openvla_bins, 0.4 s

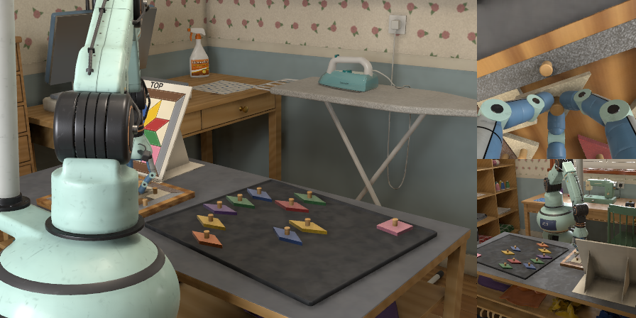R -273 79 1695, 1 95 30, -100 1 2, 8, tips 0 -12 146, 11 6 146, -10 6 145. Base. Camera 1413, -2 -95 -30

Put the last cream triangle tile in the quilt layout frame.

128 141 132 127 129 128 0 128 128 128 128 128 128 128 128 128 128 128 128
